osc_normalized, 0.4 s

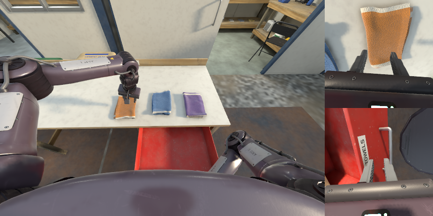R 112 -81 772, 56 1 -83, -83 -1 -56, 22. L 563 202 927, 19 25 -95, 4 96 26, 50. Base. Head 0 54. Camera 128 0 1449, 58 0 -81, 0 -100 0

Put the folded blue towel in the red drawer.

[-0.002, 0.002, 0.011, 0.000, 0.000, 0.000, 0.61, 0.001, 0.002, 0.013, 0.000, 0.000, 0.000, 0.08, 0.000, 0.000, 0.000, 0.000, 0.000]
